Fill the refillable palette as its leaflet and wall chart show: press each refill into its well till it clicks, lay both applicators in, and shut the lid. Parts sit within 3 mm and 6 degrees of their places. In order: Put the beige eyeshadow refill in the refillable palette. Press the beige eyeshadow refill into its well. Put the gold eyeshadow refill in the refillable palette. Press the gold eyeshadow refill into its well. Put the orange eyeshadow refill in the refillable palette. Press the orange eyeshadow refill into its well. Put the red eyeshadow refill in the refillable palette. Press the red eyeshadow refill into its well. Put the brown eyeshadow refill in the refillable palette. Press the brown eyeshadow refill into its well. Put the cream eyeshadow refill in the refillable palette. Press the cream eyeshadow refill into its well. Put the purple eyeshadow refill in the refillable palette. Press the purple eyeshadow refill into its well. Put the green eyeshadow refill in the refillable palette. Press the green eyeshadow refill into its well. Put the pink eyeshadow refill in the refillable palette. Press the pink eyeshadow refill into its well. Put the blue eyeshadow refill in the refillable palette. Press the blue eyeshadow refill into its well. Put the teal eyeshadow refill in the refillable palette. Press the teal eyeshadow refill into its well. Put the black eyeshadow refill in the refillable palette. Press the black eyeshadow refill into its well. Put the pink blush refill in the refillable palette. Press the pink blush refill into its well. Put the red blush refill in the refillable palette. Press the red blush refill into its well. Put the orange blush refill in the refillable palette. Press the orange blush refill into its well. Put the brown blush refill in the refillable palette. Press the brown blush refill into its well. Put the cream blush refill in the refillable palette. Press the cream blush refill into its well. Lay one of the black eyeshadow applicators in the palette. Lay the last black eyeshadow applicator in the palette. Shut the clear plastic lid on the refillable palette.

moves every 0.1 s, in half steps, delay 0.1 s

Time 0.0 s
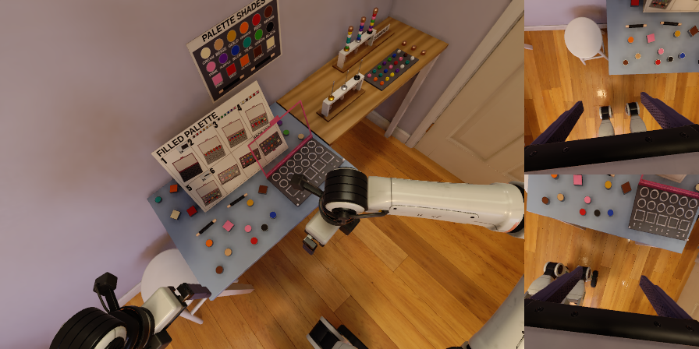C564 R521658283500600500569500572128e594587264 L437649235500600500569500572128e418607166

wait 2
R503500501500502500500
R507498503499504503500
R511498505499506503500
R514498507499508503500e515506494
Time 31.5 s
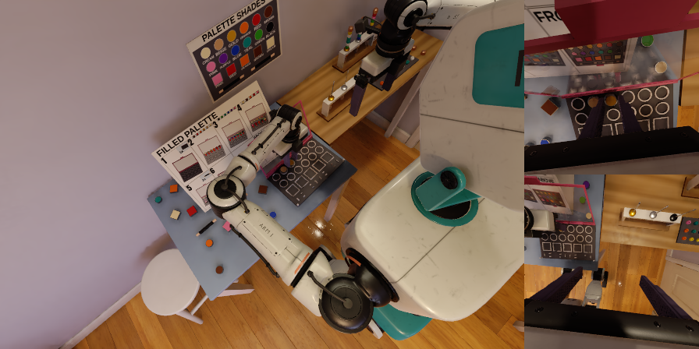C564 R563651378500600500579500561128e633608390 L502708361500600500573500568030e464628297

L512508511
L506512505
L501512502
L498508501
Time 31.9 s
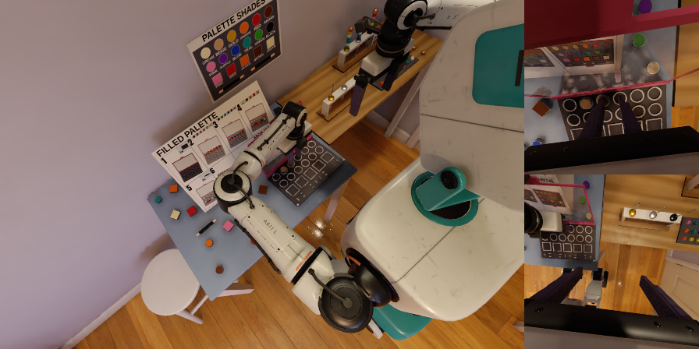C564 R563651378500600500579500561128e633608390 L505710364500600500573500568030e467630300

hold
hold
L499490498
L495476496500500500514
L476466480e477476477
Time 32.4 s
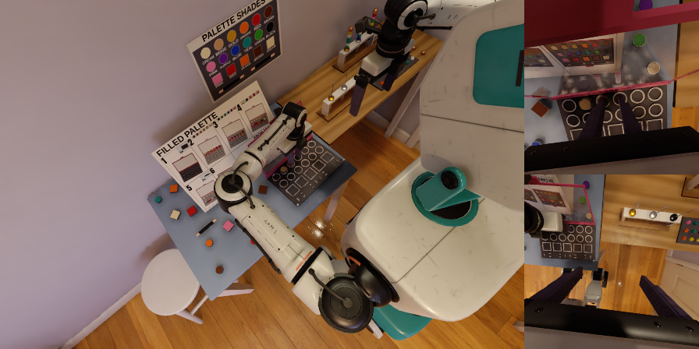C564 R563652378500600500579500561128e633608390 L505709364500600500573500568030e466629300

L456466457e458470453
L436474437
L422486425
L417490421
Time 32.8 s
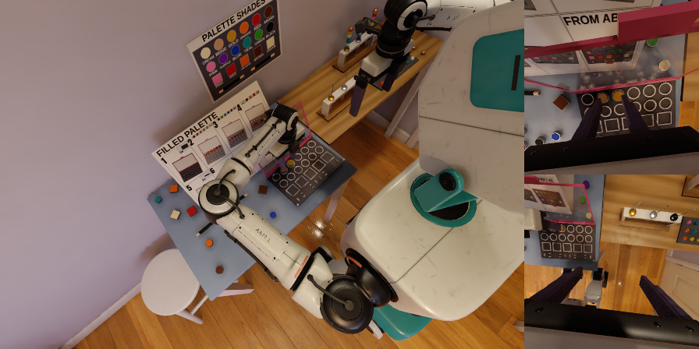C564 R563652378500600500579500561128e633609390 L496703355500600500573500568044e459625291

L418496418e449492404
L419496420
L419496420
L418500418497500499500
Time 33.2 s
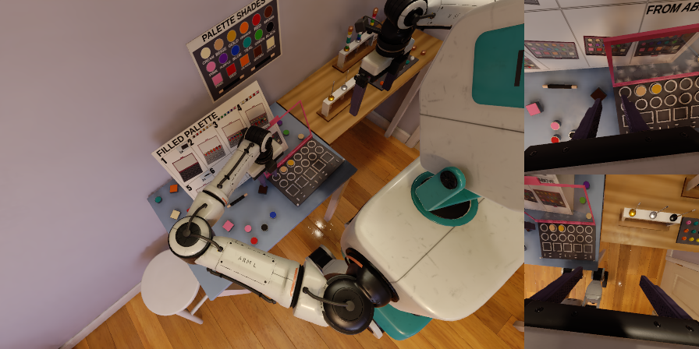C564 R563651378500600500579500561128e633608390 L478701338500600501573500568044e447623269

L416498419
L416496419e490500403
L417496421e496500406
L419498420e503502408
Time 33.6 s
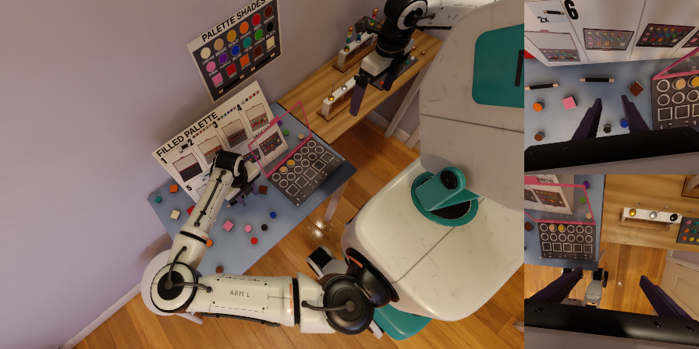C564 R563651378500600500579500561128e633608390 L457700318500600500573500568044e443625241

L419498420e509502417
L417498421
L419500420
L421504423
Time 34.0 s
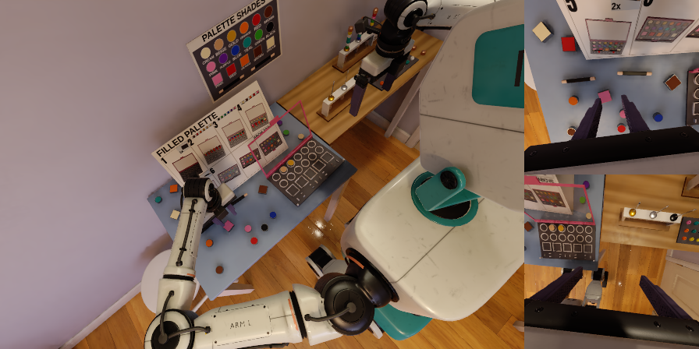C564 R563652378500600500579500561128e633608390 L442700302501600500573500568044e445625227

L429510432
L448516448
L466520468
L483514485
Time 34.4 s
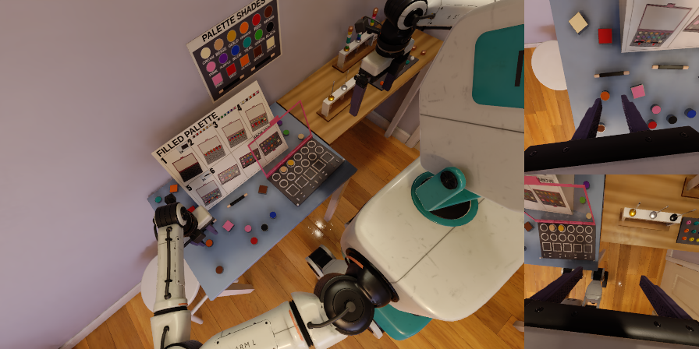C564 R563651378500600500579500561128e633608390 L427702287501600500573499568044e448628216

hold
hold
hold
hold
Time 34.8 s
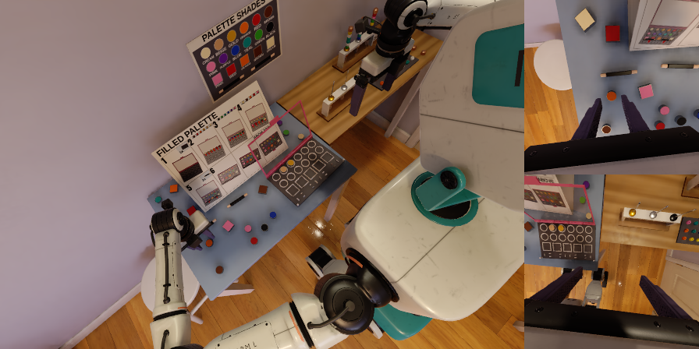C564 R563651378500600500579500561128e633608390 L425704285500600500573500568044e449628215

L500518500
L500536500
L500538500
L498530501
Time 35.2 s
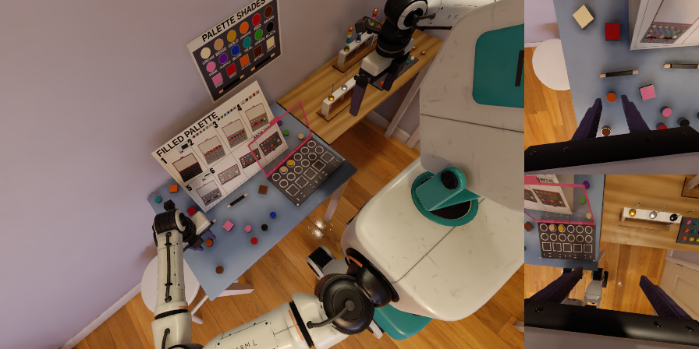C564 R563651378500600500579500561128e633608390 L425708285500600499573500568044e448629215

L500520500
L501512502
L501506502
hold
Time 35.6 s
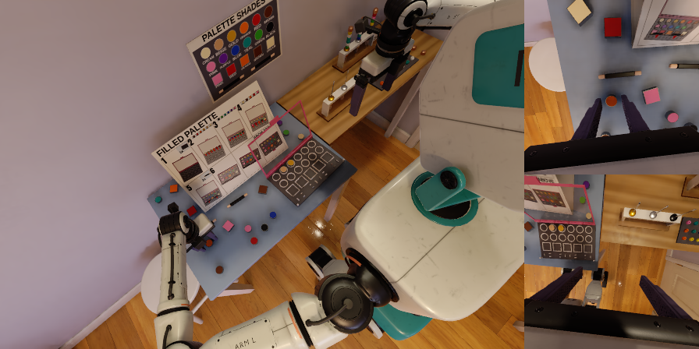C564 R563651378500600500579500561128e633608390 L425713285500600500573500568044e448630216

hold
L499500498500500500477
hold
L500500500
hold
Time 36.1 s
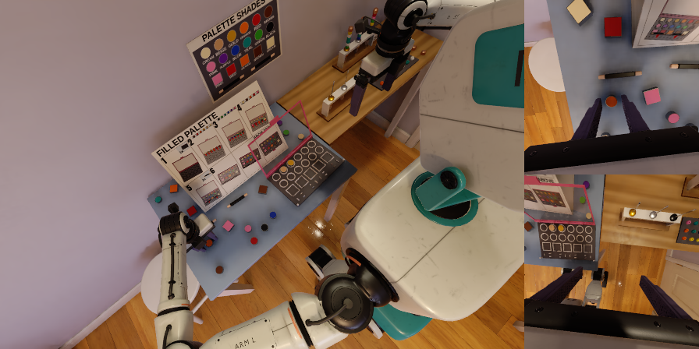C564 R563651378500600500579500561128e633608390 L425713285500600500573500568044e448630216

hold
hold
L500500500500500500495
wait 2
L500486500
L505470504
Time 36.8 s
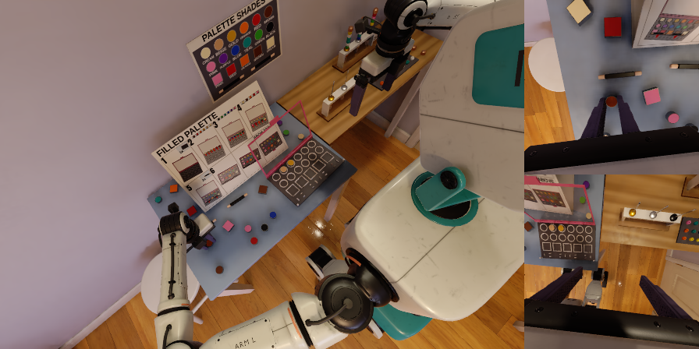C564 R563651378500600500579500561128e633608390 L425713285500600499573500568025e448630216

L523464523
L545466544e492486527
L567474566e485482546
L582484577
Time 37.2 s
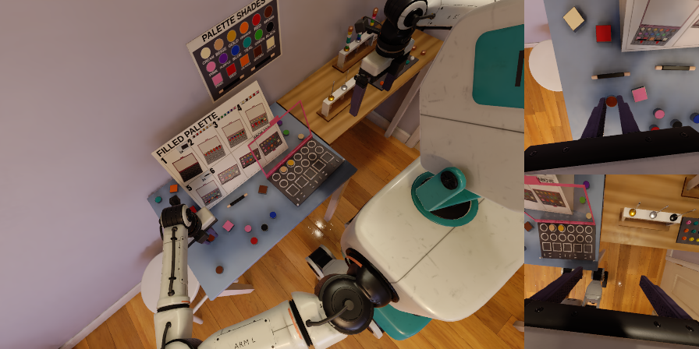C564 R563651378500600500579500561128e633608390 L430706291500600500573500568025e447628218

L588492583
L588496583
L586496584e490492589
L588496583e497490594
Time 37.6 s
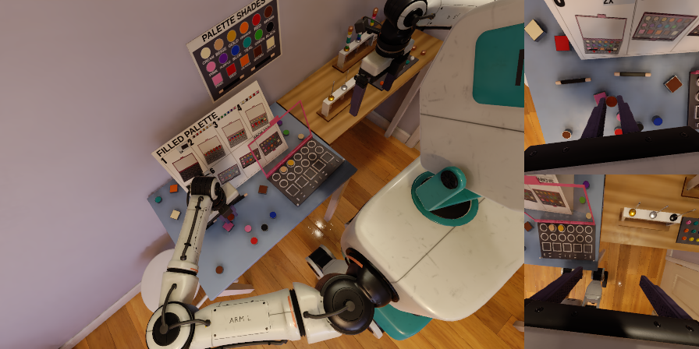C564 R563651378500600500579500561128e633608390 L448704308499600499573501568025e443626235

L588496583e503492597
L586496584e511492601
L586496584
L585496582
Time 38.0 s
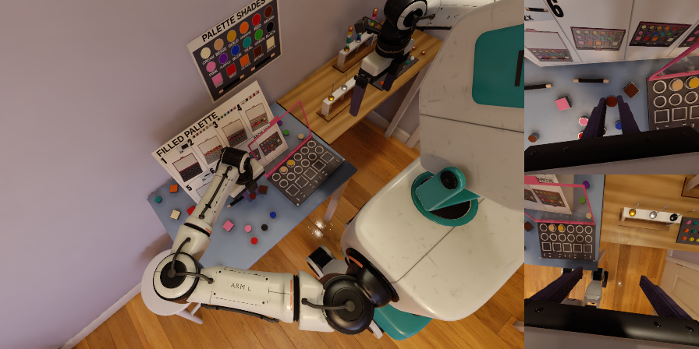C564 R563652378500600500579500561128e633608390 L467703327500600499573501568025e444624257

L585498582
L586498584
L586496584e552500598
L585498582e558494589
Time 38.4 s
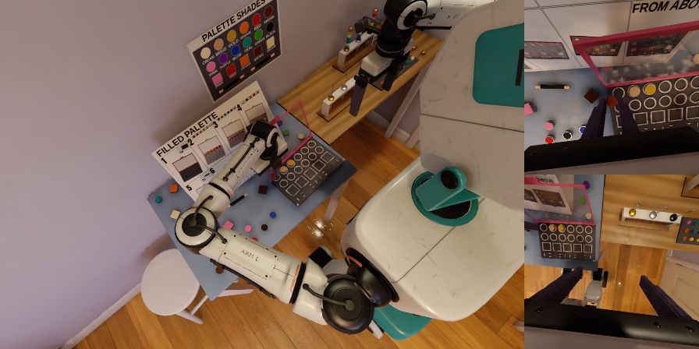C564 R563651378500600500579500561128e633608390 L486702345500600499573501568025e452625280

L581506580
L572514574503500501500
L553520556
L531526535
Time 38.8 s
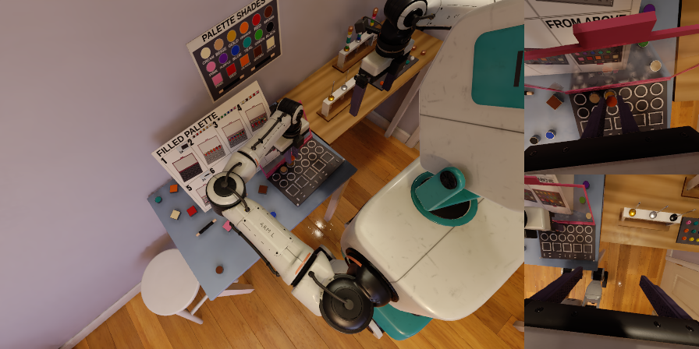C564 R563651378500600500579500561128e633608390 L504703362500600499573501569025e466626299

L512518518
L503506505
hold
hold
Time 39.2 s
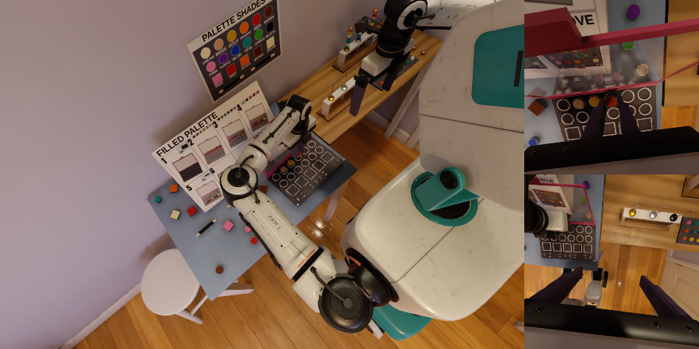C564 R563651378500600500579500561128e633608390 L508707367500600500573500568025e470628304

hold
hold
L500506500
L500514500
L500514500
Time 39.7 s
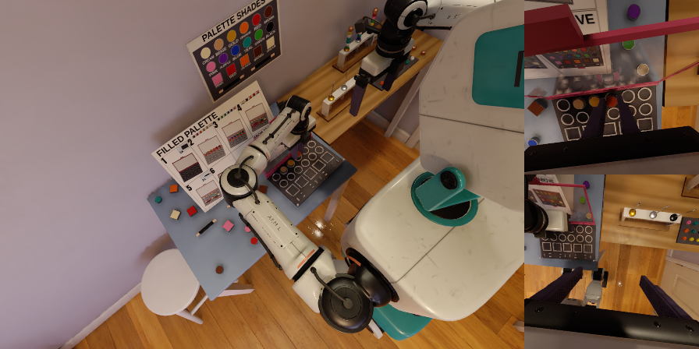C564 R563651378500600500579500561128e633608390 L508708367500600500573500568025e470629303

L500510500
hold
L500504500500500500514
L500502500500500500505
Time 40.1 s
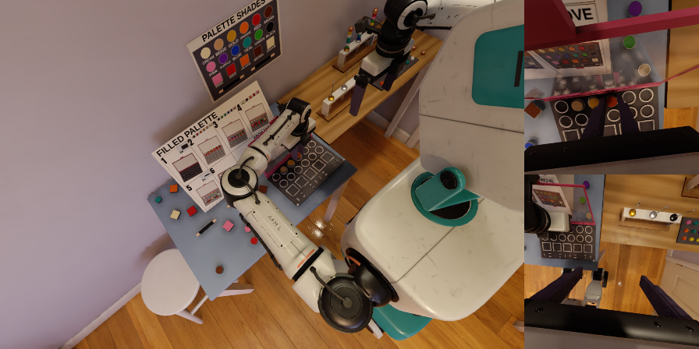C564 R563651378500600500579500561128e633608390 L508710367500600500573500568025e470630303

hold
hold
hold
hold
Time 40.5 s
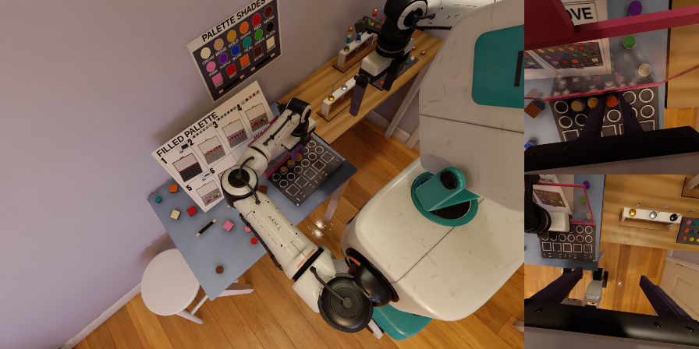C564 R563651378500600500579500561128e633608390 L508710367500600500573500568030e470630304

L500498500
L500494500
L501490502
L511492509
L520498518
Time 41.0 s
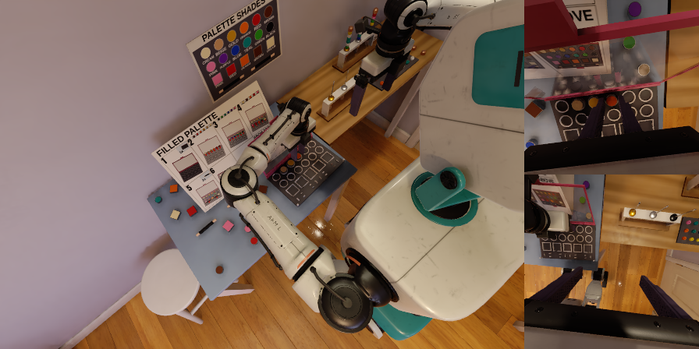C564 R563651378500600500579500561128e633608390 L508709367500600500573500568030e470629304

L518504516
L511508512
L506512505
L501512502
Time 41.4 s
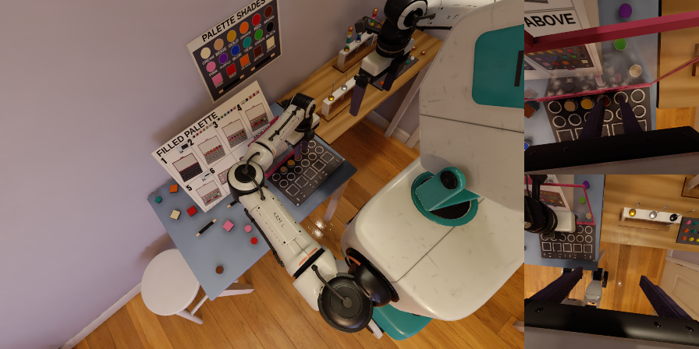C564 R563651378500600500579500561128e633608390 L512709371500600500573500568030e475631307

L500508500
hold
hold
L500490500e497486499
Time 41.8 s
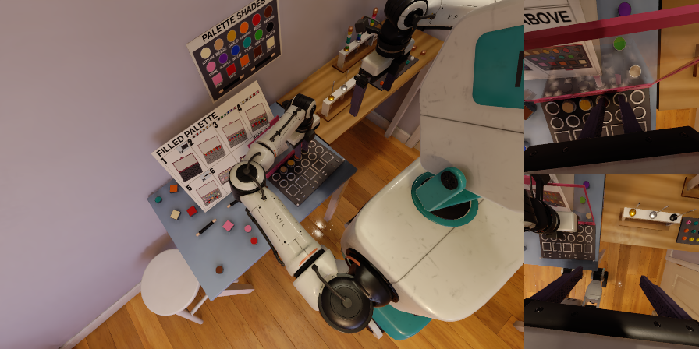C564 R563651378500600500579500561128e633608390 L512710371500600500573500568030e475631307

L497476495500500500514
L485466474
L472466449
L457474426
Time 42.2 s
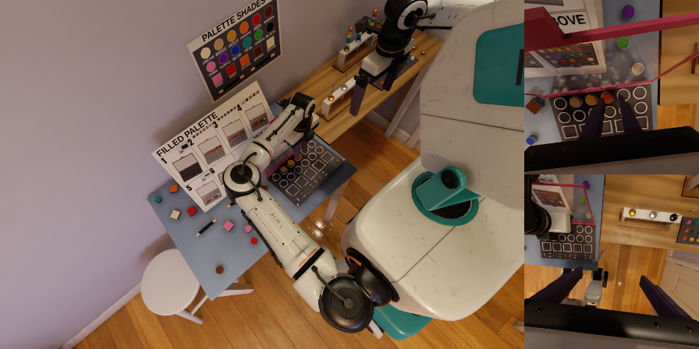C564 R563652378500600500579500561128e633608390 L510705367499600500573500568030e472627305

L450484408
L445492402e429486413
L444496400e438484409
L444496400
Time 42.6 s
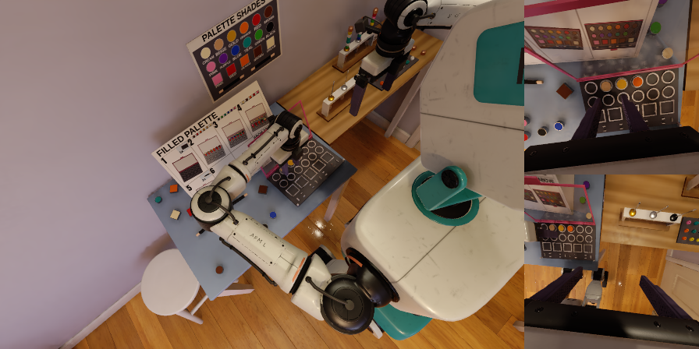C564 R563651378500600500579500561128e633608390 L499701347499600501573500568044e457624289

L444496400
L444496400
L444498400
L444498400e476496383
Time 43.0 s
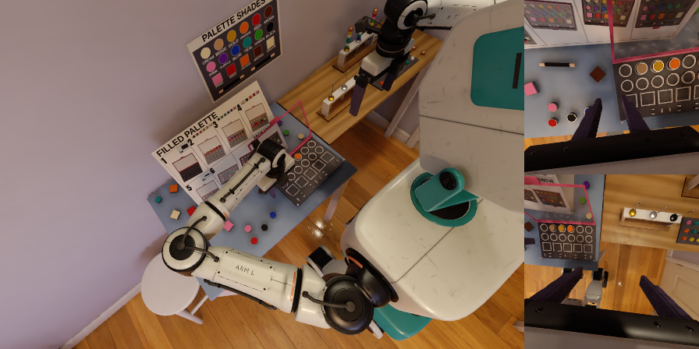C564 R563651378500600500579500561128e633608390 L487701325500600501573499568044e446623266

L444498400
L444498400
L444500400
L447504408
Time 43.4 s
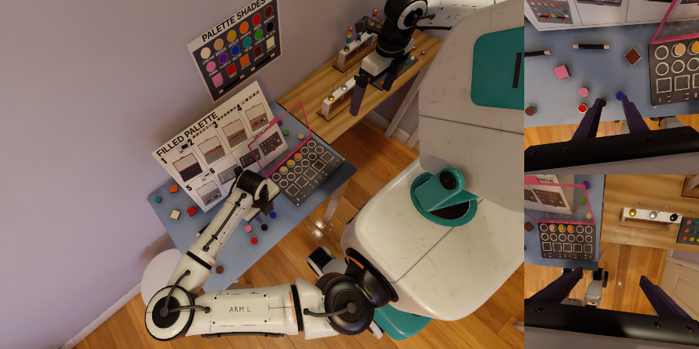C564 R563651378500600500579500561128e633608390 L475700304500600501573500568044e443624239

L453510416
L464518437
L477520460
L489514481
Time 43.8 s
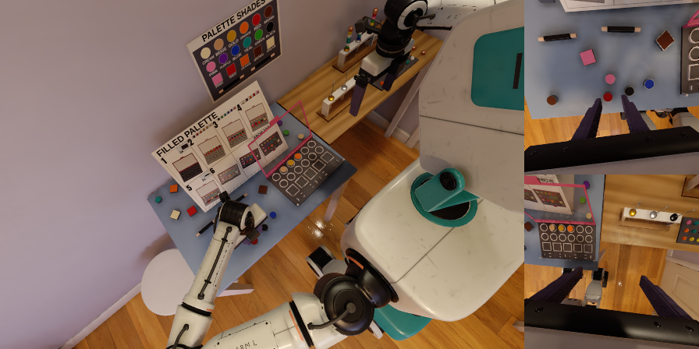C564 R563651378500600500579500561128e633608390 L466703288500600501573500568044e448628216

hold
hold
hold
L499518503
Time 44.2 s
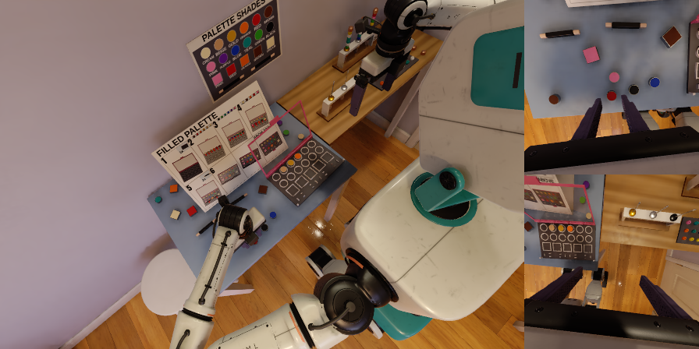C564 R563651378500600500579500561128e633608390 L465704286500600500573500568044e449629213

L499534503e497498509
L498536501
L498530501
L500522500
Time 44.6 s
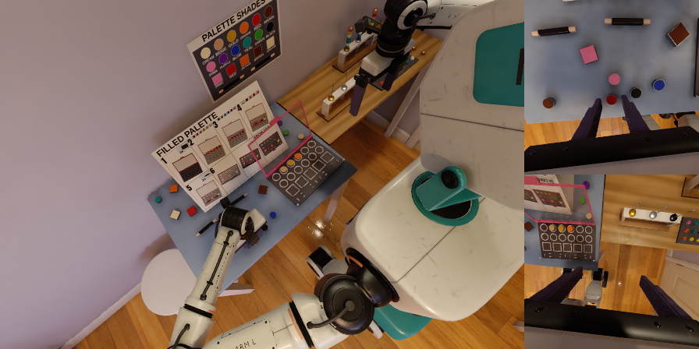C564 R563651378500600500579500561128e633608390 L465710287500600500573500568044e448628215

L500512500
hold
L500502500
L500500500500500500477
